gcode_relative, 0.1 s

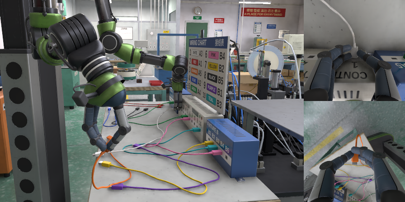R 332 -481 173, -1 1 -100, -97 24 1, 1, tips 0 -10 143, 12 1 141, -12 16 147. L 451 337 60, 0 1 -100, -20 98 1, 11, tips 0 14 143, 12 -15 145, -12 -12 146. Base. Camera 497 -982 383, -13 97 -22, 99 13 0

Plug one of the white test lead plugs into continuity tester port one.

T1 G91 G1 X0.0 Y0.0 Z0.0 A0.0 B0.0 C0.0 S0.0
T2 G91 G1 X1.1 Y-0.1 Z0.0 A0.0 B0.0 C0.0 S0.0
